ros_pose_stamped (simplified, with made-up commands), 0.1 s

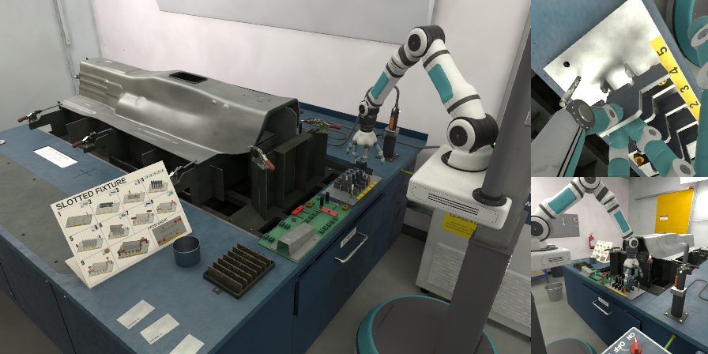R 520 -229 120, 0 0 -100, -1 100 0, 2, tips 0 -9 146, 89 -29 145, 6 7 147, -6 7 147, -90 -29 145. Base. Camera -166 1357 996, 54 -68 -50, -78 -62 0
pose: {position: {x: 0.5199, y: -0.2291, z: 0.1197}, orientation: {x: -0.006, y: 1.000, z: 0.000, w: 0.000}}
gripper: {position: 0.0017}
thumb: {thumb_x: 0.0000, thumb_y: -0.0087, thumb_z: 0.1461}
index: {index_x: 0.0891, index_y: -0.0290, index_z: 0.1449}
middle: {middle_x: 0.0059, middle_y: 0.0070, middle_z: 0.1465}
ring: {ring_x: -0.0057, ring_y: 0.0066, ring_z: 0.1474}
little: {little_x: -0.0896, little_y: -0.0292, little_z: 0.1451}
base: {forward: 0.0000, left: 0.0000, turn_left: 0.000}

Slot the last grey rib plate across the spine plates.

pose: {position: {x: 0.5186, y: -0.2281, z: 0.1124}, orientation: {x: -0.006, y: 1.000, z: 0.000, w: 0.006}}
gripper: {position: 0.0000}
thumb: {thumb_x: 0.0000, thumb_y: 0.0077, thumb_z: 0.1352}
index: {index_x: 0.0897, index_y: -0.0293, index_z: 0.1447}
middle: {middle_x: -0.0049, middle_y: -0.0041, middle_z: 0.1366}
ring: {ring_x: 0.0063, ring_y: -0.0084, ring_z: 0.1345}
little: {little_x: -0.0893, little_y: -0.0291, little_z: 0.1453}
